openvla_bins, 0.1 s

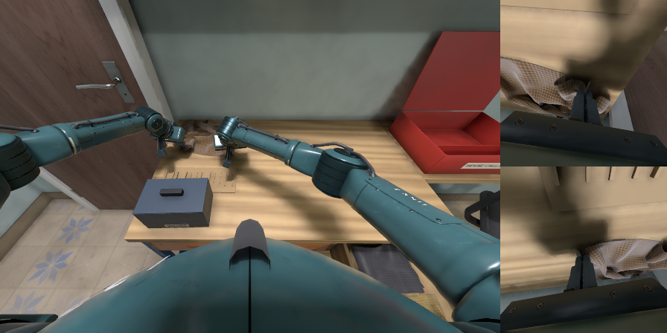R -76 -72 706, -9 15 98, -99 11 -10, 2. L -283 -95 726, 8 22 97, -98 -13 11, 3. Base. Head 0 49. Camera 1297, 0 -66 -75

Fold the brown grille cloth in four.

131 125 123 127 130 129 0 129 125 123 128 128 127 0 128 128 128 128 128
